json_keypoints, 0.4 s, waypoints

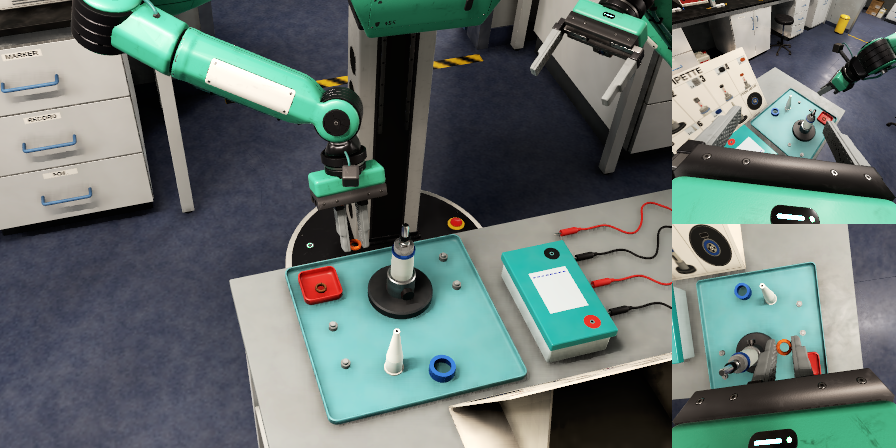R 571 -238 203, 41 4 -91, 11 -99 0, 20. L 512 106 422, 54 -68 -49, -79 -61 -3, 110. Camera 1448 -444 1191, -67 14 -73, 20 98 0
{"right": {"points": [522.1, -243.1, 312.7, 568.6, -218.0, 203.2, 572.9, -257.6, 203.1]}, "left": {"points": [446.8, 187.8, 480.5, 460.3, 66.5, 419.5, 563.4, 145.4, 423.7]}}

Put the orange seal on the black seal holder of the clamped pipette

{"right": {"points": [492.5, -169.9, 332.8, 537.2, -143.7, 223.2, 543.7, -177.0, 223.2]}, "left": {"points": [447.2, 188.6, 480.6, 460.7, 67.2, 419.7, 563.9, 146.2, 423.8]}}
